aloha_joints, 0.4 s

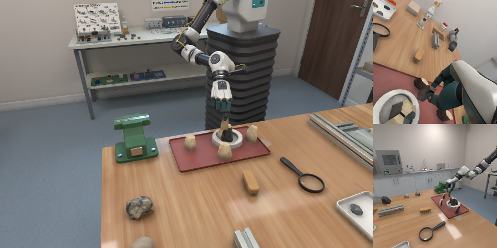R joints -12 41 105 3 -56 53, 423 -480 146, 15 -10 -98, 84 -52 18, 4, tips 16 34 124, 16 60 125, 6 45 63, -10 42 56, -22 42 50. Torso joints 430. Base. Camera 1084 -1055 660, -72 44 -54, 52 85 -2
[-0.207, 0.712, 1.827, 0.058, -0.976, 0.925, 0.04, 0.016, 0.034, 0.124, 0.016, 0.060, 0.125, 0.006, 0.045, 0.063, -0.010, 0.042, 0.056, -0.022, 0.042, 0.050, 0.430, 0.000, 0.000, 0.000]

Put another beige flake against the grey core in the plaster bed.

[-0.135, 0.773, 1.807, 0.410, -0.910, 0.515, 0.00, 0.017, 0.047, 0.120, 0.018, 0.047, 0.121, 0.006, 0.045, 0.063, -0.011, 0.042, 0.057, -0.022, 0.042, 0.050, 0.430, 0.000, 0.000, 0.000]
